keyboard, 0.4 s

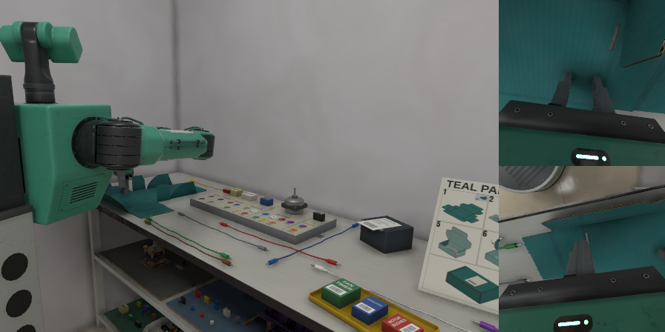R -516 365 1435, -1 100 1, -69 -1 73, 0. L -586 454 1659, 0 100 0, -69 0 73, 32. Base. Camera 1254, 0 19 98, 100 -1 0

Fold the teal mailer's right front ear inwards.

R> a31 f20 s70 i2 l2 L> f9
